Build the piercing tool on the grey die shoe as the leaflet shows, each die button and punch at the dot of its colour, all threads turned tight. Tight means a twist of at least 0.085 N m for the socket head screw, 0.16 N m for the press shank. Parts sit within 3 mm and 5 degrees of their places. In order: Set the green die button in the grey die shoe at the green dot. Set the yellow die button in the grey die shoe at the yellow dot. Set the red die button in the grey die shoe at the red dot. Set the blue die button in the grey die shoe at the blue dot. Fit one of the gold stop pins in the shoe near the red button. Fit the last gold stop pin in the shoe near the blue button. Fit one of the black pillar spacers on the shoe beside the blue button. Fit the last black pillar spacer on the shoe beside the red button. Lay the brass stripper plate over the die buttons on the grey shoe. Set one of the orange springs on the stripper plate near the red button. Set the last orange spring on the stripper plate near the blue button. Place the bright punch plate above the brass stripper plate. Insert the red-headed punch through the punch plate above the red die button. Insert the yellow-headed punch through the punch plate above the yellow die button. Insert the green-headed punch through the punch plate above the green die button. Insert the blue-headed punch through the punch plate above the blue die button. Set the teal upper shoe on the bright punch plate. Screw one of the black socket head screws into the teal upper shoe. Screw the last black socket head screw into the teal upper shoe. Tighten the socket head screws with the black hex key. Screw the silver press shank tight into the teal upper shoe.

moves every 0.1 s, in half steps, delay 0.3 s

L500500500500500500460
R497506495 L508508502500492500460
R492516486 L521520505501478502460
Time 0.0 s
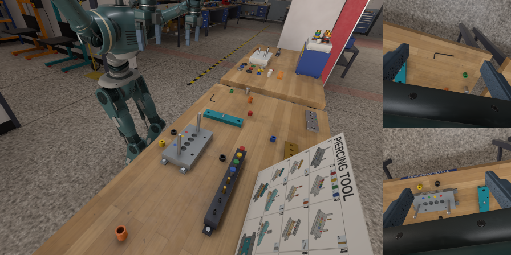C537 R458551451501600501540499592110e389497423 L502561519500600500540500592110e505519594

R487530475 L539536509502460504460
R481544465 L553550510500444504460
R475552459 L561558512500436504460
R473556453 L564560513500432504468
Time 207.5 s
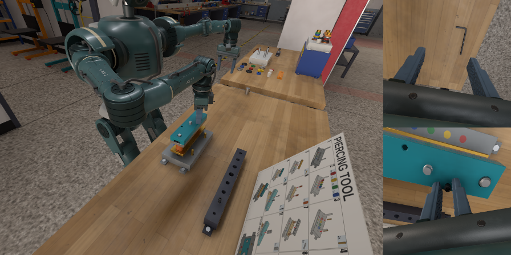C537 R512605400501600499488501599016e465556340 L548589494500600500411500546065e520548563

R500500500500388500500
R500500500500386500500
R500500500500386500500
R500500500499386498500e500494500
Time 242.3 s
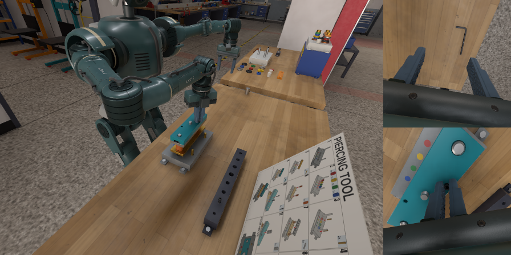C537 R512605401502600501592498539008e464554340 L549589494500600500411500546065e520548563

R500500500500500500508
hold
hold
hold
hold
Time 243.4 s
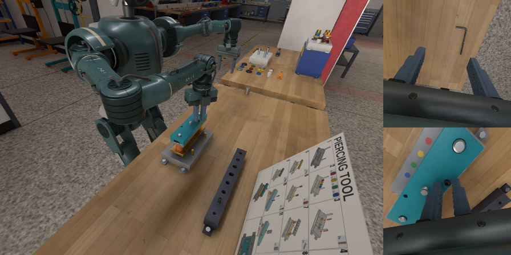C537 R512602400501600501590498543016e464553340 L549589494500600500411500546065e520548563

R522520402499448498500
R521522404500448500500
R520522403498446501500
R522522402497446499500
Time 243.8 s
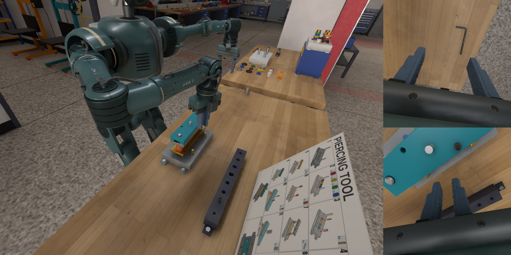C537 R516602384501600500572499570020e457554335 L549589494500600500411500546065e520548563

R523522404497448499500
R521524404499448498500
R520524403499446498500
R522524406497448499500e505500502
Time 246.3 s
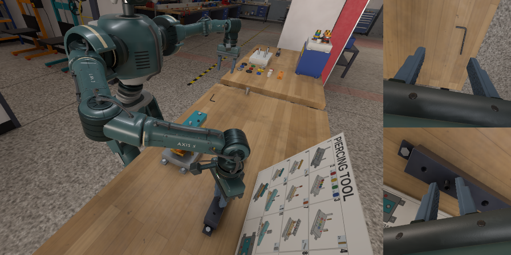C537 R529625328500600499469501595026e453561334 L549589494500600500411500546065e520547563

hold
hold
hold
hold
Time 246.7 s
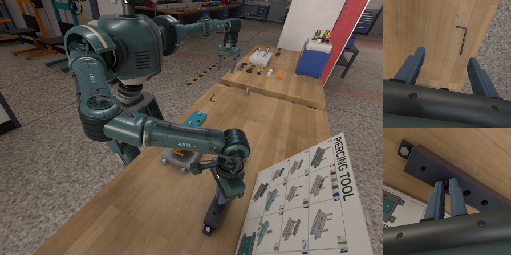C537 R529625328500600499469501595009e453561334 L549589494500600500411500546065e520547563

R500478500
R500454500500498500500
R498432505500488500500
R493422517501474502500
R481422537501458502500
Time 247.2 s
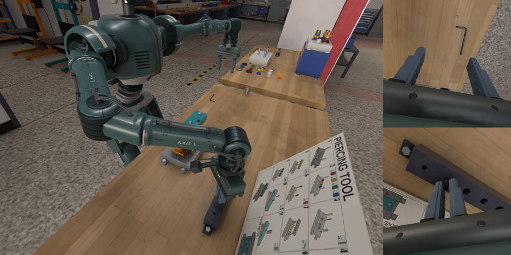C537 R529620328500600499468501595008e453559333 L549589494500600500411500546065e520547563

R471430559501448502500e472468486
R462446577503446501500e469474485
R456462587503446501500e471482488
R452474592501450502500
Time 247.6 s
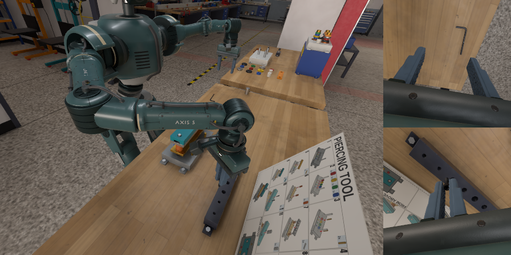C537 R526605334500600499447501585008e451555332 L549589494500600500411500546065e520547563

R451480595501454502500
R452488596503454501500
R452492596503454501500
R449494596501456502500
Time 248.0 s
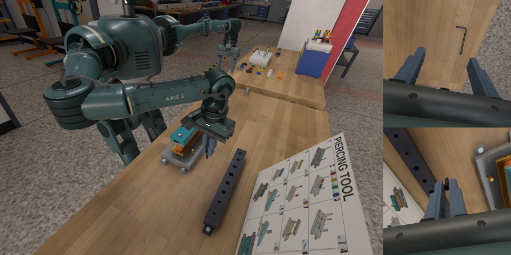C537 R516597352501600499419501559008e444550329 L549589494500600500411500546065e520547563

R450496597501456502500
R451498595503456501500e517494507
R455502586504456503500
R465508569501464502500
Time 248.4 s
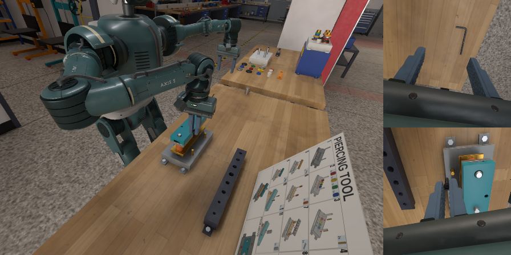C537 R506595372501600499404501528008e443550328 L549589494500600500411500546065e520547563

R477514546501474502500
R489510522503486501500
hold
hold
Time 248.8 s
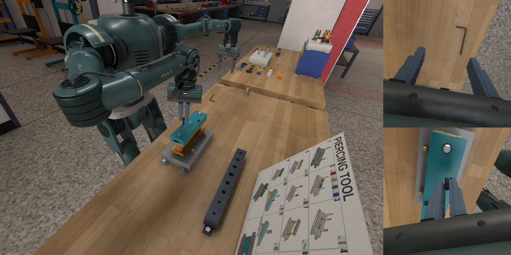C537 R497596389500600499400500499008e448550330 L549589494500600500411500546065e520547563

R500498500
R500500500
R500504500497498499500
R500510500
R500512500
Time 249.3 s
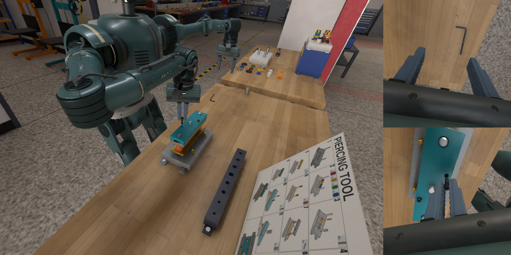C537 R496597390500600501400500495008e449550331 L549589494500600500411500546065e520547563

R500512500
R500512500
R500512500
R500512500
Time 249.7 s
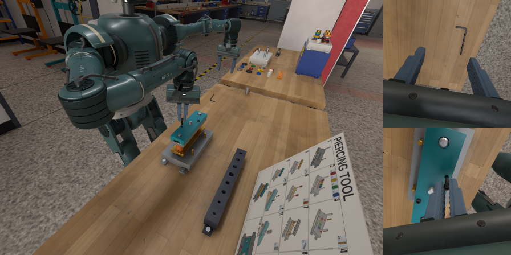C537 R496599390500600499400500494008e449551331 L549589494500600500411500546065e520547563

R500512500
R500510500
R500510500
R500512500
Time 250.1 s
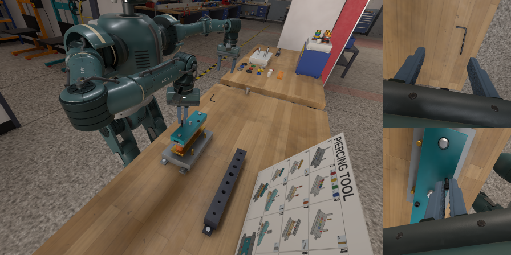C537 R496601390500600499400500494008e449552331 L549589494500600500411500546065e520547563

R500512500
R500510500
hold
hold
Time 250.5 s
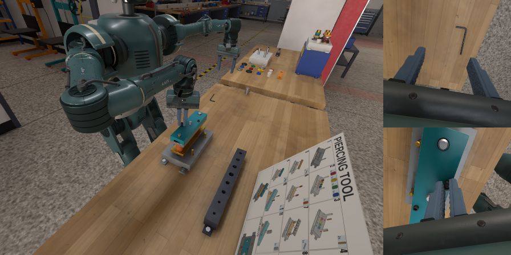C537 R496604390500600499400500494008e449554331 L549589494500600500411500546065e520547563

R497502499
R497504499
R499506498
hold
R500500500
hold
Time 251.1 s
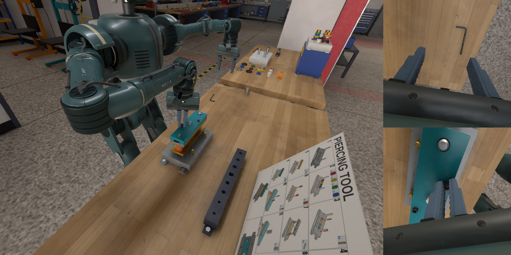C537 R496605390501600499400500494008e449554331 L549589494500600500411500546065e520547563

hold
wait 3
R497500499500546500500
R497500499500592500500
R497500499499610503500
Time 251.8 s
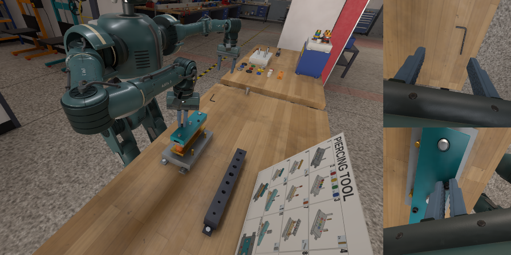C537 R496605390500600499400500495008e449554331 L549589494500600500411500546065e520547563

R497500499499612503500
R497500499500610500500e501496502
R497500499500610500500
R496500500501612502500
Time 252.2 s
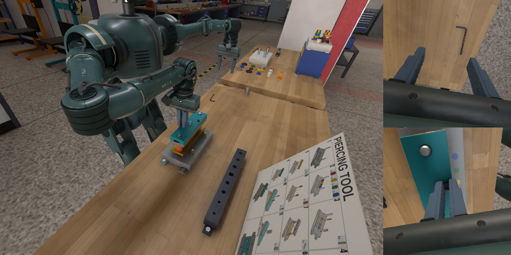C537 R496605390500600500411501546008e449555331 L549589494500600500411500546065e520547563

R496500500501610502500
R496500500499612503500
R496500502499612503500
R496500502501612502500e501500502
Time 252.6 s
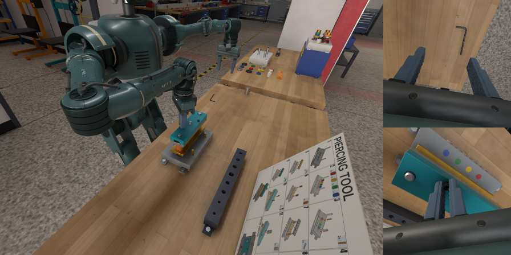C537 R497605390501600500473500596008e449555331 L549589494500600500411500546065e520547563

R496500502501612502500
R496500502500610500500
R496500502500612500500e501502502
R497500504501610502500
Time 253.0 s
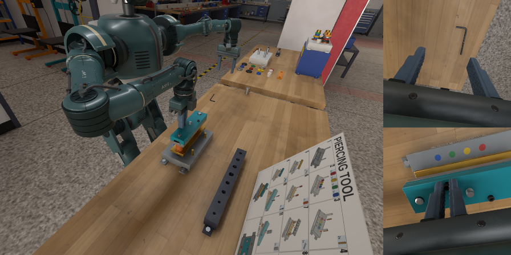C537 R497605390501600499553500585008e449556331 L549589494500600500411500546065e520547563

R497500504501606502500
R497500504500588500500
R497500504500564500500e499496498
R499500503500534500500
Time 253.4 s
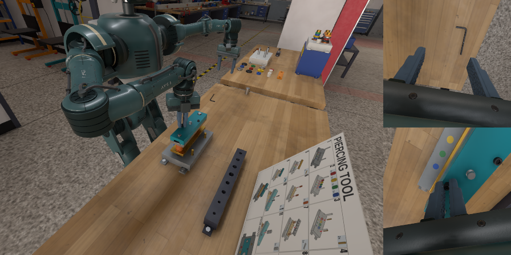C537 R496605390501600499598499519008e449556331 L549589494500600500411500546065e520547563

hold
hold
R499500503502500499510
R499500503502500499507
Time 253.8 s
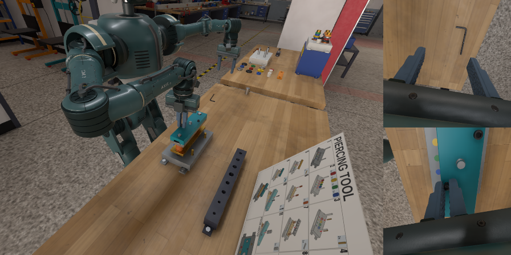C537 R496605390501600499596499470008e449556331 L549589494500600500411500546065e520547563

R501500502500500500500
hold
R500500500500492500500
R500500500500452500500
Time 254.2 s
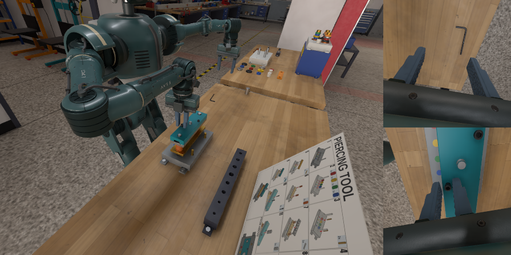C537 R496605390501600500595499470018e448556331 L549589494500600500411500546065e520547563

R500500500500412500500
R500500500500392500500
R500500500500386500500
R500500500498386501500e502492499
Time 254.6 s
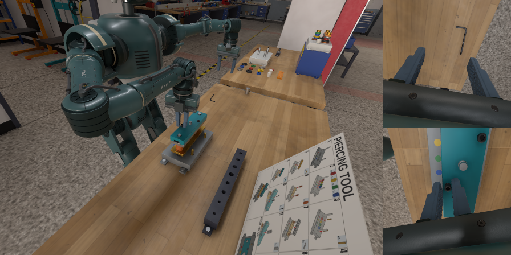C537 R496605390501600499599499484015e449556331 L549589494500600500411500546065e520547563

R500500500498388501500
R500500500501388502500
R500500500501386502500
R499500498500386500500
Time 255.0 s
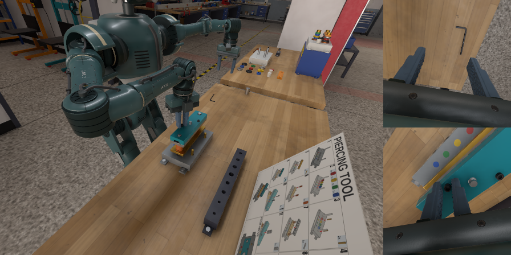C537 R496605390501600499579500562015e449556331 L549589494500600500411500546065e520547563

R500500500500386500500e499490498
R500500500500388500500
R500500500498388501500
R500500500498386501500
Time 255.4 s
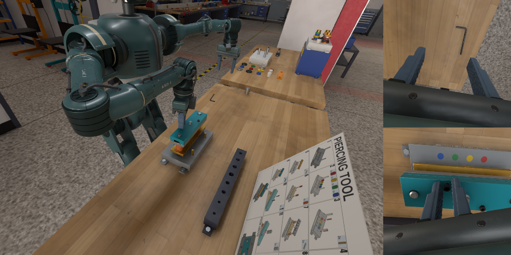C537 R496605390500600499506501600015e449556331 L549589494500600500411500546065e520547563

R500500500500386500500
R500500500500388500500
R500500500500390500500e500492500
R500500500500386500500
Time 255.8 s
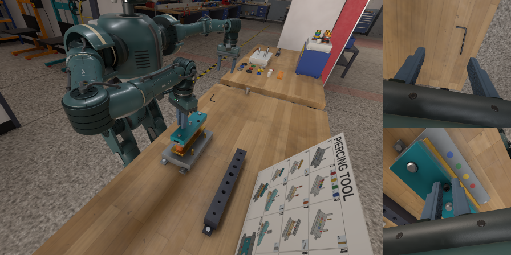C537 R496605390501600498429502571015e449555331 L549589494500600500411500546065e520547563

R500500500500388500500
R500500500500388500500
R500500500500388500500
R500500500498386501500e499494498
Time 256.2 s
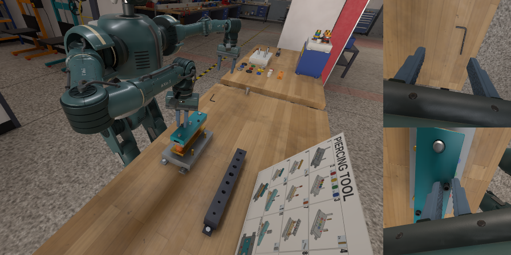C537 R496605390501600498400501493015e449554331 L549589494500600500411500546065e520547563

R500500500498386501500
R500500500500386500500
R500500500501386502500
R500500500500388500500
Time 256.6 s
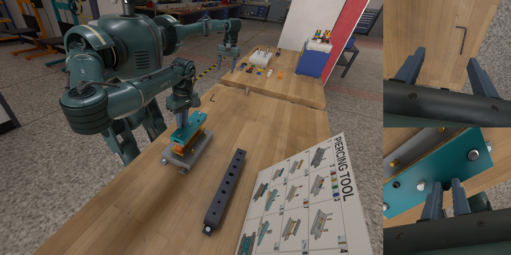C537 R496605390501600499438500422015e449554331 L549589494500600500411500546065e520547563

R500500500500392500500e500492500
R500500500500410500500
R500500500500434500485
R500500500500464500500
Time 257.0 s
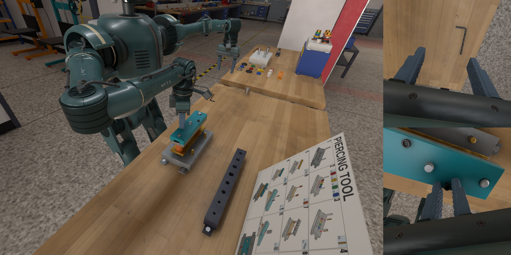C537 R496605390501600499518499402015e449554331 L549589494500600500411500546065e520547563

hold
hold
hold
hold
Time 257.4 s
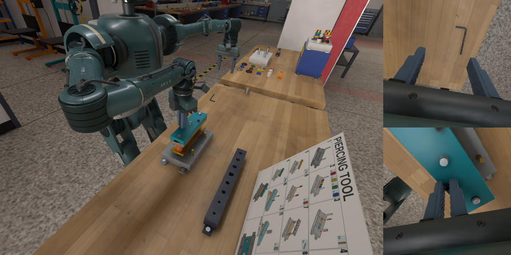C537 R496605390501600499563499423009e449553331 L549589494500600500411500546065e520547563

R499500503501544502500
R499500503501588502500
R499500503502604499500
R499500503502606499500
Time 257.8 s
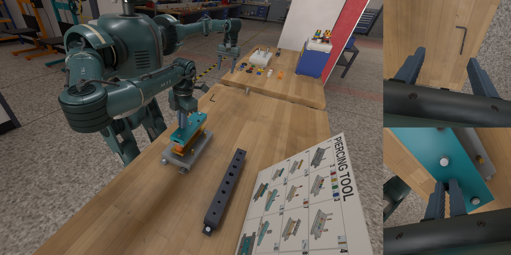C537 R496605390501600499561499421008e449553331 L549589494500600500411500546065e520547563

R498500501502606499500e497496499
R498500501501608502500
R498500501501606502500
R500500500502604499500
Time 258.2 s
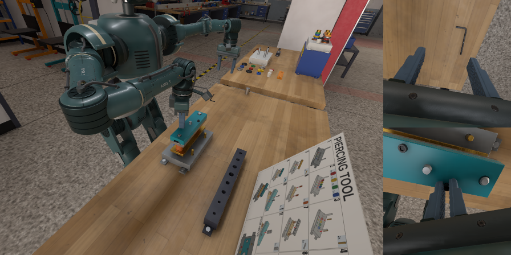C537 R496605390502600499489500401008e448554331 L549589494500600500411500546065e520547563

R500500500502606499500
R500500500500606500500e499500498
R500500500501606502500
R498500501500606500500
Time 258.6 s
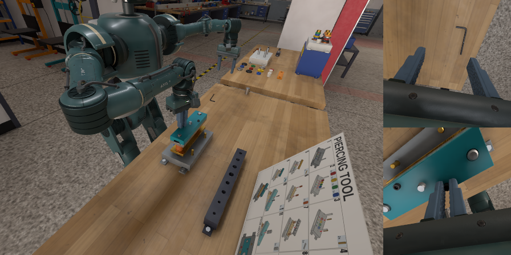C537 R496605390502600499422501438008e448554331 L549589494500600500411500546065e520546563

R498500501500604500500e503498501
R498498501502606499500
R498498501502606499500
R498498501503604501500
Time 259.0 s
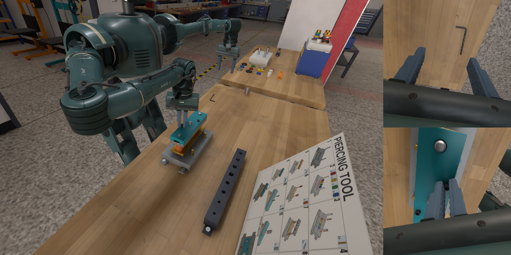C537 R496605390502600499401502512008e449555331 L549589494500600500411500546065e520546563

R498498501501604502500
R498498501500604500500
R498498501500606500500e499496498
R498498501502604499500
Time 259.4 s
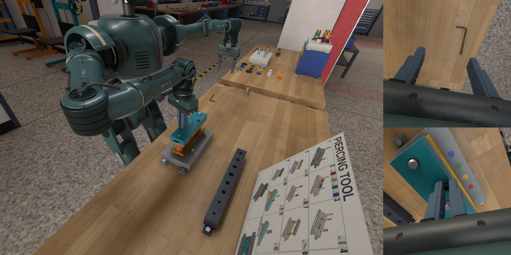C537 R496605390502600499446502584008e449556331 L549589494500600500411500546065e520547563

R498498501502606499500
R498498501501606502500
R498498501501606502500
R498498501502606499500e501496502
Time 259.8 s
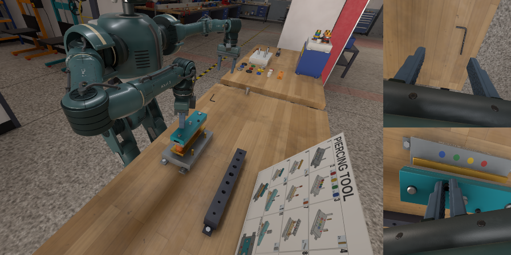C537 R496605390502600499512501599008e449555331 L549589494500600500411500546065e520546563

R498498501502606499500
R498498501502604499500
R498498501500604500500
R498498501500600500500
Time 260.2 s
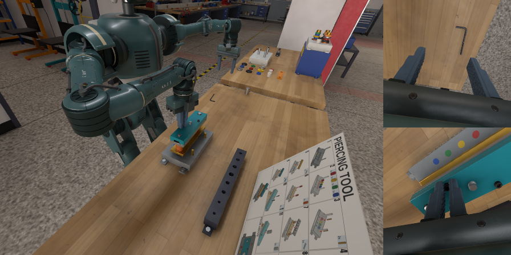C537 R496605390501600499579500561008e449556331 L549589494500600500411500546065e520547563

R498498501502582499500
R499498503502560499500
R499498503500532500500
R499498503500512500500
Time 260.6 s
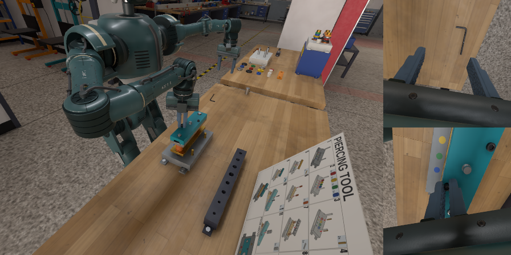C537 R496605390501600499600499491008e449557331 L549589494500600500411500546065e520547563

Re499492498
hold
hold
R498498501500498500510
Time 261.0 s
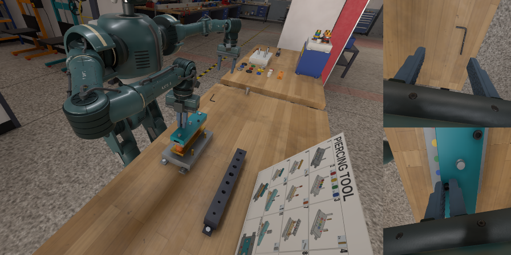C537 R496605390501600499595499470008e449558331 L549589494500600500411500546065e520547563

R499498503500498500508
hold
hold
R502500499500492500500
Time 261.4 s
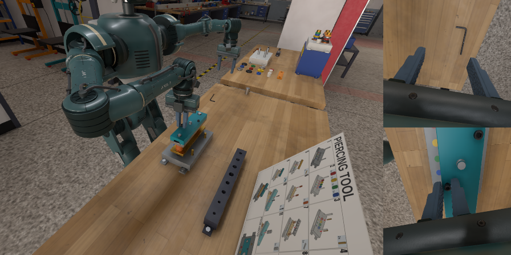C537 R496605390501600499595499470018e449557331 L549589494500600500411500546065e520547563

R500500500500452500500
R500500500500410500500
R499500498501390502500
R499500498501388502500
